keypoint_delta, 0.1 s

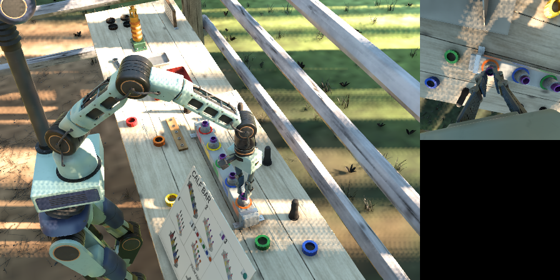R 58 1147 1062, 0 100 0, -75 0 66, 18. Base. Camera 1268, -3 65 76, 100 5 0

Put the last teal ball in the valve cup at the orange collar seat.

R500500500508500494492499507
